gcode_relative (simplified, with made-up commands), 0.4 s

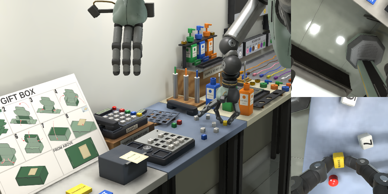R 266 -383 24, 9 -2 -100, 98 -18 9, 13, tips 0 -17 146, 23 102 129, 0 14 147, -23 102 129. L 479 410 472, 0 0 -100, 0 -100 0, 126, tips 0 76 145, 23 -74 147, 0 -74 147, -23 -74 147. Base. Camera 262 1490 743, 16 -94 -31, -99 -16 -3

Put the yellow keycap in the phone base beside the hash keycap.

T1 G91 G1 X18.7 Y29.3 Z34.0 A0.1 B0.0 C21.0 S0.0
T1 M100 (thumb) 0.0 1.8 0.2
T1 M100 (index) 0.0 -5.6 4.0
T1 M100 (middle) 0.0 -2.4 -0.2
T1 M100 (ring) 0.0 -5.4 4.3
T2 G91 G1 X-0.3 Y-0.1 Z0.2
